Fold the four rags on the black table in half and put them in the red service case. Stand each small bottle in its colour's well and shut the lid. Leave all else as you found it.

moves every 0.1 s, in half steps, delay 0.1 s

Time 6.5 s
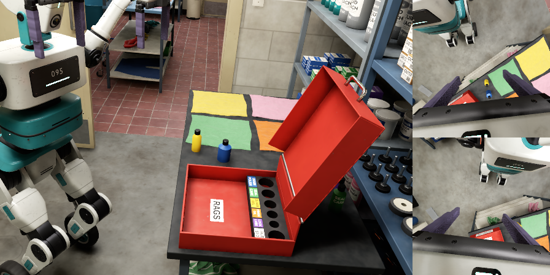C531 R412587491500600500549500587128e347556482 L464602572500600500548500588128e434567633

hold
R500494500 L500494500
R500480500e500482500 L500480500e500482500
R500466500e500464500 L500464500e500464500
R500454500e502458500 L500454500e500456498
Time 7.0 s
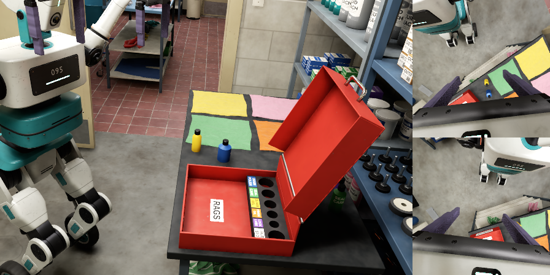C531 R412584491500600500549500587128e347554482 L464598572500600500548500588128e434565632

R500450500e502456508 L500452500e498456496
R500456500e500456508 L500456500e498458498
R500466500e498462494 L500464500e500462502
R500480500e494470490 L500480500e502470506
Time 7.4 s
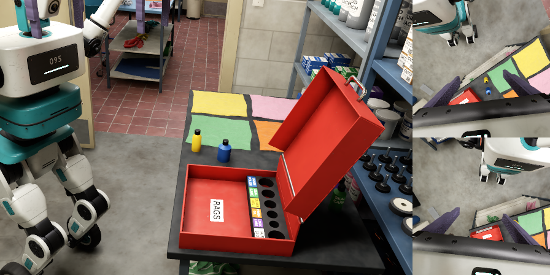C531 R412574491500600500549500587128e348545483 L464588572500600500548500588128e434555632

Le502488506
hold
R500500500 L500500500
hold
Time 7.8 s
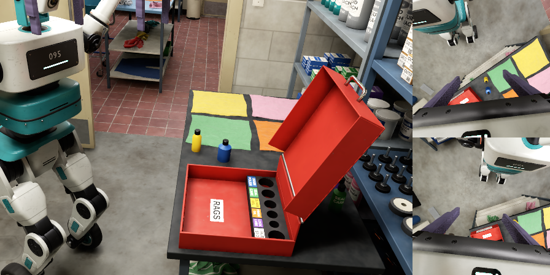C531 R412572491500600500549500587128e347541482 L464587572500600500548500588128e434552633

hold
B504500504
B514500516
B527501532
R508502498 B539502546
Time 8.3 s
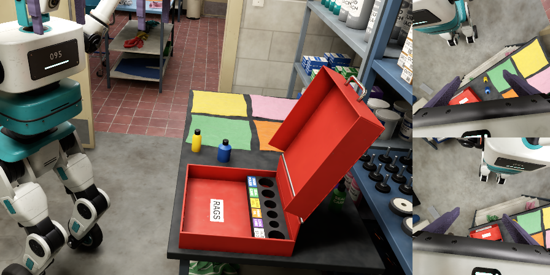C531 R415572491500600500547500588128e351541480 L465586573501600500546500589128e435552633

R508502500 L506502502 B549502556
B556503564
B559504568
R502500502 B558504568
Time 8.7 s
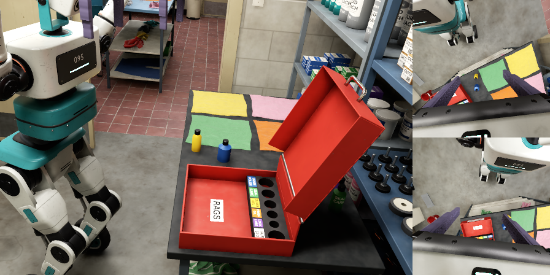C531 R446572494500600500531500595128e384541473 L481586583500600500531500595128e441552637

B555503564
B548503557
B539502546
B527501533
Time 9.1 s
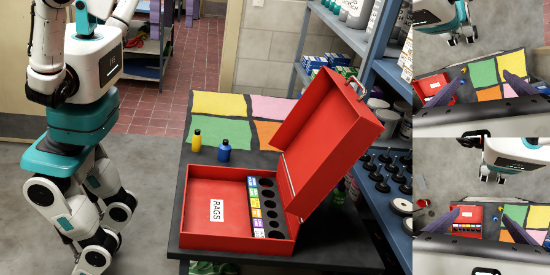C531 R481572504500600500512500599128e424541471 L498587598500600500512500599128e447552643

B514500517
R494498498 L496498498
R494498496 L496498496 B500500500
B501500501
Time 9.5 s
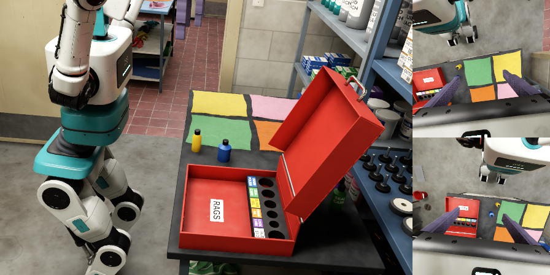C531 R492572509500600500506500600128e437541472 L502587604500600500505500600128e449552645

B503500503
B504500505
B505500506
B506500506
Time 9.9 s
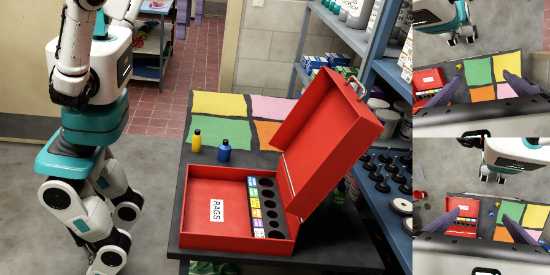C531 R492572509500600500505500600128e438541472 L503587604500600500504500600128e449552645

B506500507
B507500508
B508500509
B508500509
